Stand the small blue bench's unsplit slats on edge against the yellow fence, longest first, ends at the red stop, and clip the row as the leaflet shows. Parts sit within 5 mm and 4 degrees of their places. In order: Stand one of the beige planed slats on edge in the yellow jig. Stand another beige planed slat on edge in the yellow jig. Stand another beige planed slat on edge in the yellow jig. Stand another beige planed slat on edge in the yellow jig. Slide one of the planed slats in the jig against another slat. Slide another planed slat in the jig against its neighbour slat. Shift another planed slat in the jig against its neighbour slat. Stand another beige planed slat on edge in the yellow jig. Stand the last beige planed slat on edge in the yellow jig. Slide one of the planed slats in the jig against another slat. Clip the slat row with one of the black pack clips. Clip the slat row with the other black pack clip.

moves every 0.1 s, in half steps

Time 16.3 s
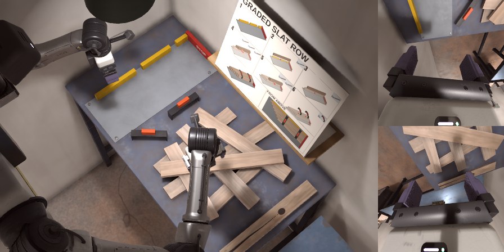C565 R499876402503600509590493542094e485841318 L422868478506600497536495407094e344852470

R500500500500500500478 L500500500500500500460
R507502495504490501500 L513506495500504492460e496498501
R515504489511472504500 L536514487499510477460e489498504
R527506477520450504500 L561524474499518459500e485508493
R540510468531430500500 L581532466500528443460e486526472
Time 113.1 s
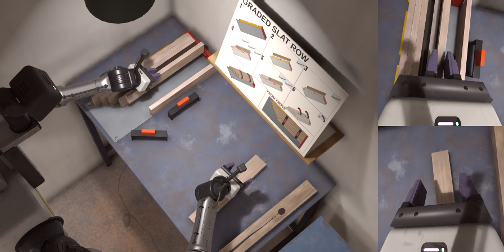C565 R530932410557561555569500428073e483880309 L455924505560564548562500422016e348898461

L497538503
L494528511
L488514516
L486502519
L483498523
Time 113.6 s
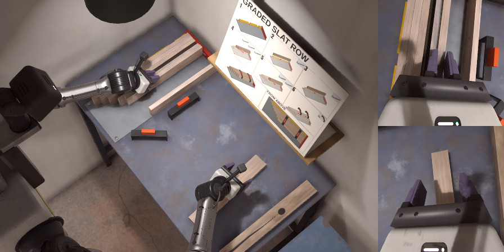C565 R530932410557561555569500428073e483880309 L453932508560564548562500422016e347898461

L485498521
R502504502 L491498512
R505510503
R507518508 L503498497502498500500
R508524512 L511496488
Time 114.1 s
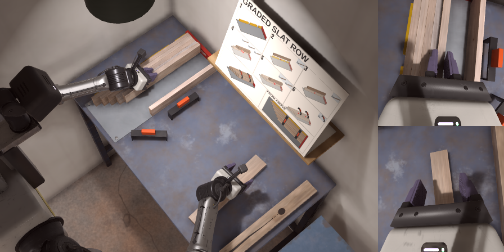C565 R531934411557561555569500428073e483881311 L451931510560564548562500422016e346897462

R512530513 L516498481e516512483
R516534512 L519502480
R512534511 L511512486
R508532510 L502518498
R505524507 L502518502
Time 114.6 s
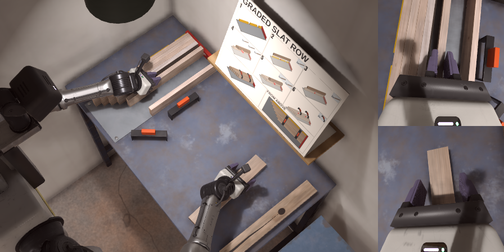C565 R534943414557561555569500428073e481884318 L454934507560564549563501422016e349899459

R503516503 L505510503
R504510501 L507504504
R502508500 L507502506
R502504502
hold
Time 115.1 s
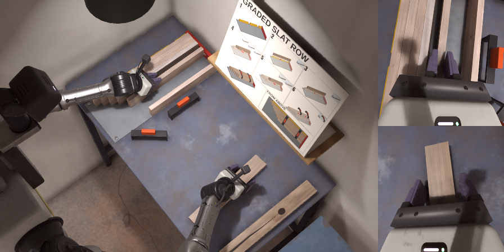C565 R534946414557561555569500428073e480885320 L455935507560564549563500422016e350899459

hold
hold
hold
R505496503
hold
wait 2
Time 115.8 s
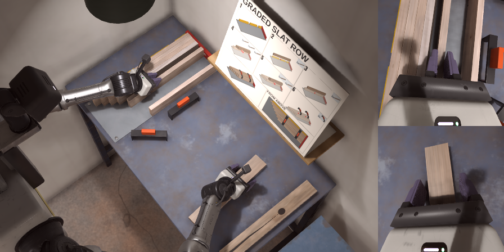C565 R535946414557561555569500428073e480885320 L455935507560564549563500422016e350899459

R502498502500500498470 L505500505500500500510
L503500503500500500507
hold
L502498500
hold
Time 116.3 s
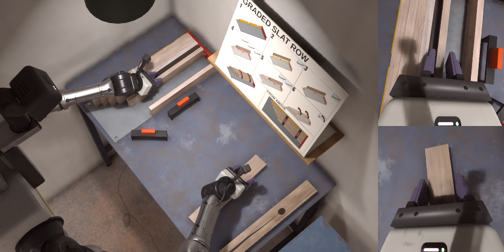C565 R535946415558561555569500428053e480885320 L455935507560564549563500422025e350899459

L498498498
R500500500 L497494497
R500498500 L498486498
R500490500 L500474498
R500480500 L501460494498500498500
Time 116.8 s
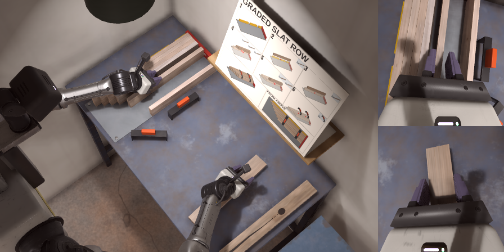C565 R535945415558561555569500428053e480885320 L455932506560564549563500422023e349899460

R500464502500500502500 L501452486497500497500e491498502
R496452507 L500448480495500497500e492500500
R488446520505500505500 L502440470493500494500e491500502
R474446537510502510500 L501434466491500492500e491500502
R459444557515502514500 L500438461490500492500e494502499
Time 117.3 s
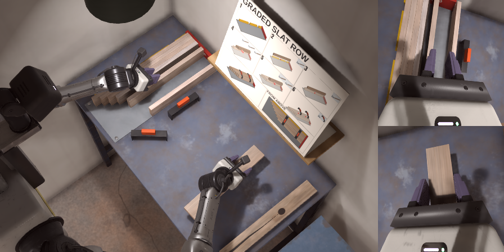C565 R531931421555561557568507427053e483881318 L455914499563564544563492422023e347898461

R448442571519502516500 L501448459486500489500e495504495
R442444578520502519500 L503462458483500486500e494508489
R439448581520502521500 L502476455479500483500e492512482
R441460581522502519500 L502484453476500480500e489516477
R442474579522502519500 L502488453474500478500e487518473
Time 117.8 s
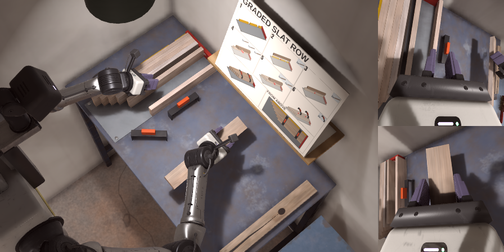C565 R517919440547558567564530429053e481882329 L455906488571561534560471426023e345901457

R439486581522504519500 L502492451474500478500e488518471
R437488583522504521500 L502490451474500478500e488518471
R434490586524504522500 L502490455474500480500e488518471
R434488588524502522500 L501490457476502480500e490516469
R436488586524502522500 L501490457478502481500
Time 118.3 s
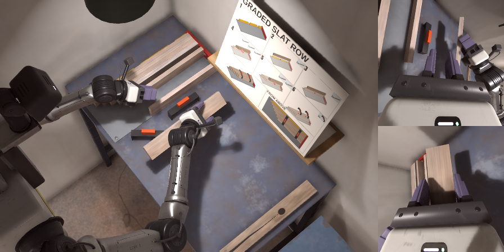C565 R498915465537549579552559438053e470888346 L455903474584551519550440437023e342906449

R442488579522504519500 L502492462477500483500
R457492558515502514500 L502492470483500486500
R472494537510500508500 L500494480490500490500
R488496516505500505500 L500498490495500495500
hold
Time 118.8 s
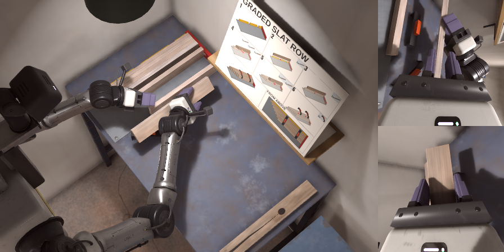C565 R489913477534543583544571445053e461889358 L455902468588545513544429445023e340908444

hold
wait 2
R500502498
R498502498
hold
hold
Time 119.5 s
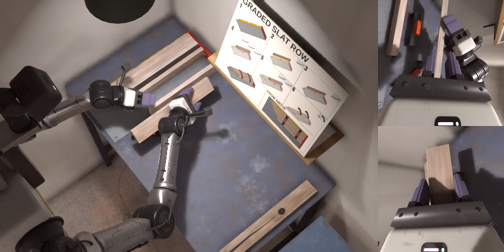C565 R489913476534543583545571445053e460889357 L455902468588545513544429445023e340908444

hold
L508508493500500502511
L514518485
L520528476498500502500
L520532472
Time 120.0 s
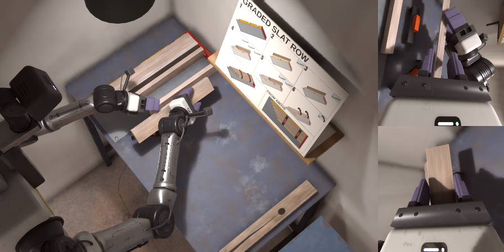C565 R489914476534543583545571445053e460889357 L459907464588546513545429446034e342909441

L517526479e514510472
L511516486e511506480
L506508493
R500500500
hold
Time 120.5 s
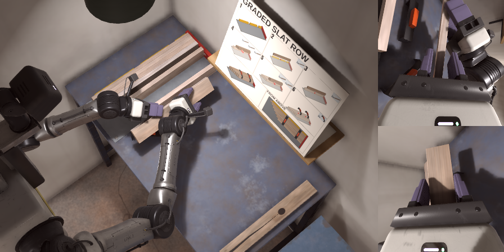C565 R489914476534543583545571445053e460889357 L461910462588546513545429446034e344910437

hold
L500498500500500500473
hold
hold
hold
hold
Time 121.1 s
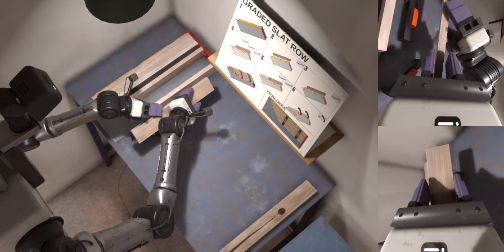C565 R489914476534543583545571445053e460889357 L461910462588546513545429446021e344910437

hold
L500500500
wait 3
R500500502500502500520 L500500502
R497500503 L497500503
R495500505500500500500 L497500505
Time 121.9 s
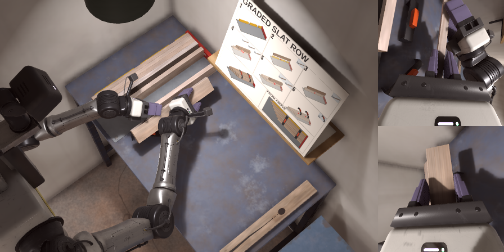C565 R489914476534543583544571445053e460889357 L460910462588546512545429446016e343910438

R495500505 L497500505
R496500507 L497498505
R496498507 L494498507
R500494502 L492498510
R506490491 L492500510
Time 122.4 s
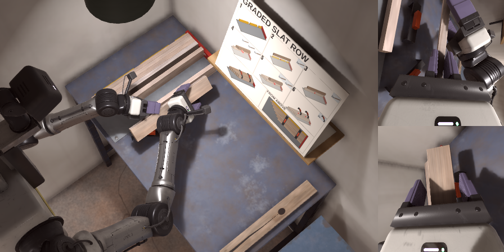C565 R488913478534543583545571445073e460889359 L459910464588547513545429446016e342910439

R513482478498500500500 L496500509502500502500
R518478463497502497500 L500502510505500503500
R521484439491504494500e522512447 L502502519511500506500
R520494416484506490500e523518431 L501504525514500511500
R517502403480506489500 L500504531517500514500
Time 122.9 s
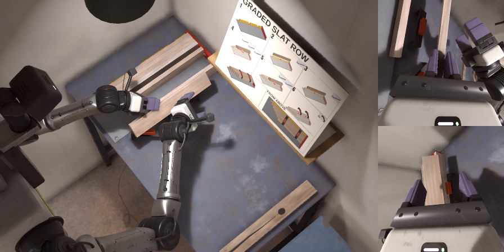C565 R492909467537546580545566440073e465891347 L458910468586550515548434442016e342908443

R518506399480508488500 L501504535519500514500
R518506399478508487500 L502504537521500515500e514490521
R516506399478508487500 L500506537521500515500e514490519
R516506397478508487500 L500506539521500517500e513486523
R516508397478508487500 L499506541523500517500e515484526
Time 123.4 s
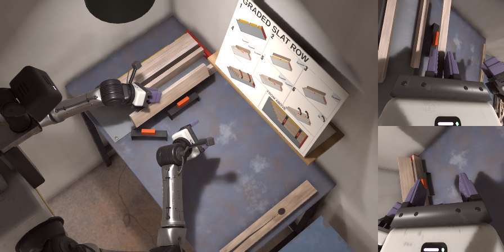C565 R496910437550557566547546425073e471893325 L458912478576559526557457431016e346905450

R516508399478508487500 L501504541523500517500e513486523
R516508397478508487500 L502504539521500517500
R516510397478508487500 L502506539521500515500
R516510397478508487500 L501508543521500515500
R517512393476508487500 L500512547519500514500
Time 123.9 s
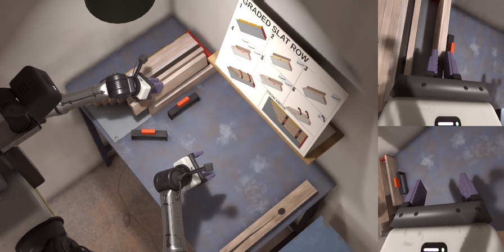C565 R500913409561562550546524414073e474890304 L459914490567563539562481424016e349901456

R518510389477508485500 L501516551517500514500
R517510393478508487500 L501520551516500512500
R516510407480508489500 L502518547514500511500
R512508433486506491500 L501512535510500508500
R507504457491504494500 L501506523e506498501
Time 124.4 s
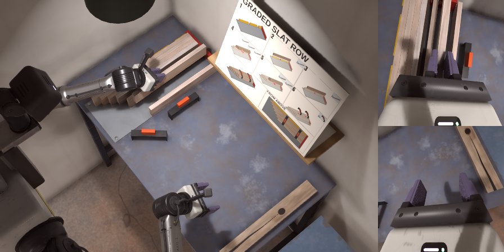C565 R504915383571562534541502409073e475883286 L459919502560565547563499422016e353897461

R503502478495502497500 L500504510502500500500
hold
hold
hold
hold
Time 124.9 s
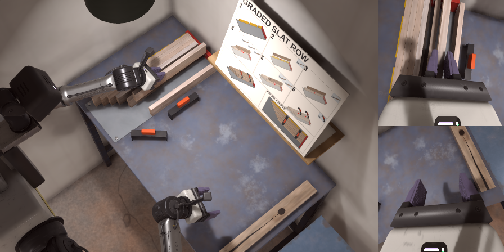C565 R505915380572562532541500409073e475882284 L459919503559565548563499422016e353897461

L500514500500502500500
L502530502500502498500
L502542502
L500544500
L497538503
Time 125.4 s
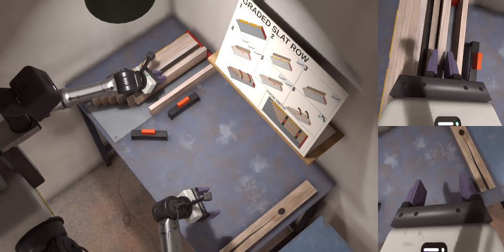C565 R505915380572562532541500409073e475882284 L460927504560564547562499422016e353898459

L494530509
L489516514
L484504519
L483498523
L485498521
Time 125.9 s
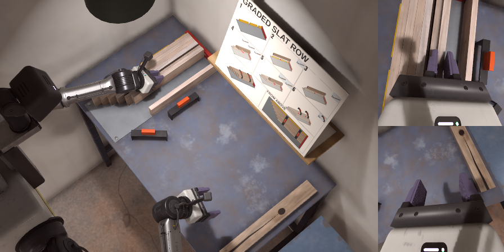C565 R505915380572562532541500409073e475882284 L456932508560564547562499422016e351898461

L491498512e494500501
L497498505502500500500
L503496497
L511496488
L516498481
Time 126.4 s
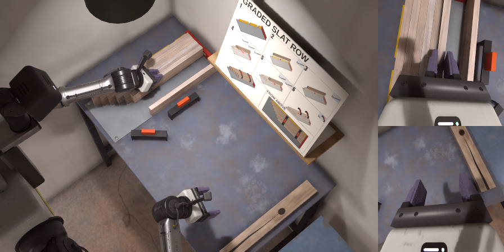C565 R504915381572562532541500409073e475882284 L456931508560564548562500422016e351898460

L519502480
L511510488
L505518497
L502518500
L503510503
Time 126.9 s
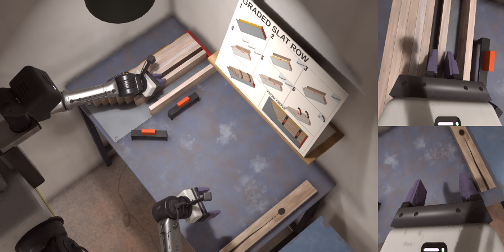C565 R505915381572562532541500409073e475882284 L459934505560564548562499422016e354899458

L507504506
L507502508
hold
hold
hold
L502500502500500500510
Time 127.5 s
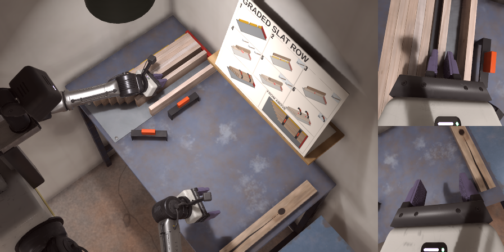C565 R504915380572562532541500409073e475882284 L460935506560564547562499422016e355899459

L500500502500500500507
L498500500
L497500497
hold
L497498497
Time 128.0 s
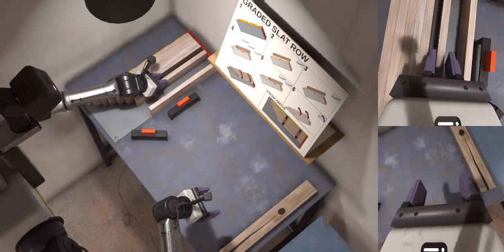C565 R505915380572562532541500409073e475882284 L459935505560564547562499422023e354899459

L498490500
L500484500
L506474499e504500499
L517466498
L542468495
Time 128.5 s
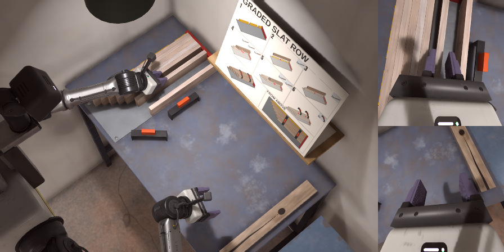C565 R505915380572562532541500409073e475882284 L461930505560564547562499422023e355898459

L564476496
R502500500 L579488493
L582500491502500500500
L565506492
L544504495
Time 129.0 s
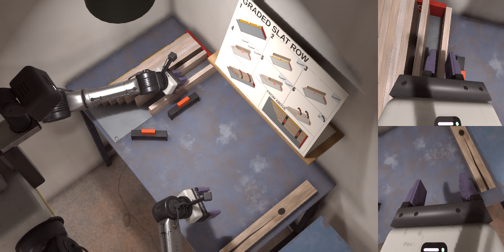C565 R505915380572561532541500409073e475882284 L480927503560564548562500422023e374893457

L521502498
hold
hold
hold
L500510502
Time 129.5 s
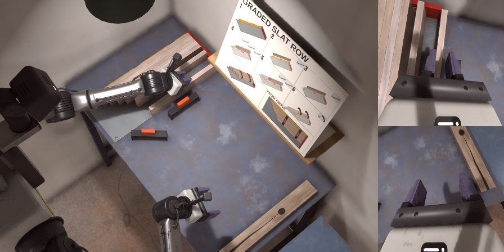C565 R505915380572562532541500409073e475882284 L482927503560564548562500422023e377892456

L502522502
L500530500498498500500
L500530500
L500526500
L500520500
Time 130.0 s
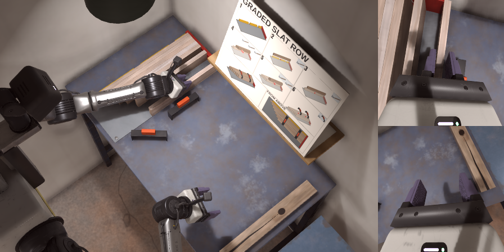C565 R505915380572562532541500409073e475882284 L482934503560564548563499422023e378892455

L500510500
hold
hold
L500500500500500500484
hold
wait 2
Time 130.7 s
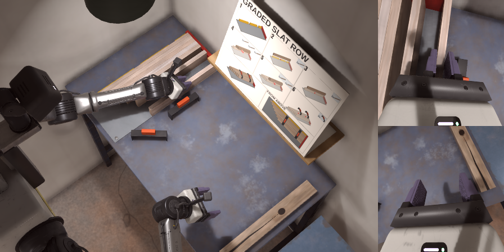C565 R505915380572562532541500409073e475882284 L482936503560564548563499422020e379892454

hold
hold
L500498500
L498494502
L494490507
L487484524e490498510
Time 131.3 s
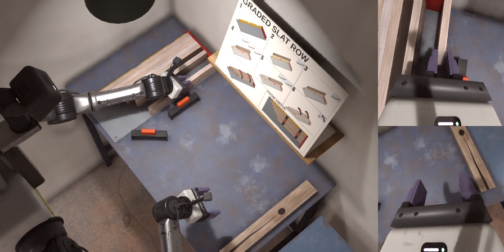C565 R505915380572562532541500409073e475882284 L482935504560564548563499422016e378892455

L481482539e486494517
L474486544e481494522
L471494541
L472500533
L478500526
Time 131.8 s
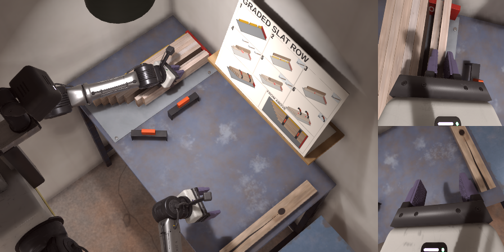C565 R505915380572562532541500409073e475882284 L475932514560564548563499422016e373891460

L483500523
L486500519
L489500512
hold
L500500498502500502500
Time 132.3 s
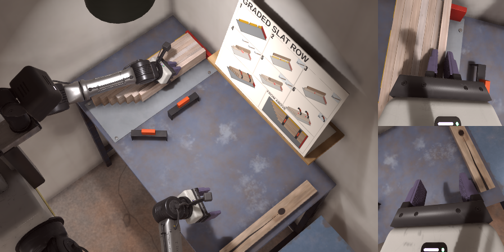C565 R505915380572562532541500409073e475882284 L473932517560564547563499422016e371890462

L508498490
L516498481
L521500478
L513512488
L502520498
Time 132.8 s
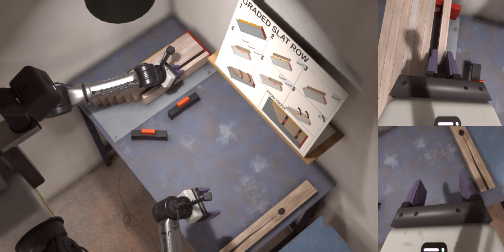C565 R505915380572562532541500409073e475882284 L476932513560565548563500422016e374890460

L502516502
L503510503
L507504506
L507502506
hold
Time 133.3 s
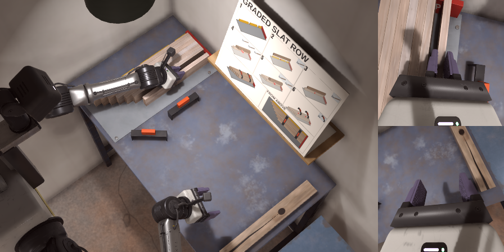C565 R504915380572562532541500409073e475882284 L476936514560565548563500422016e376889460

hold
L503502505500500500510
L502502502500500500507
L500502502
L498500500
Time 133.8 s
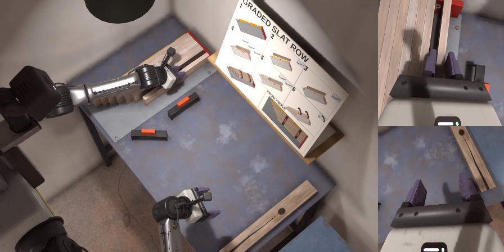C565 R505915381572562532541500409073e475882284 L477936514560564548563500422026e376890460

hold
L494498499
L498492498
L500486498
L500478498498496502500
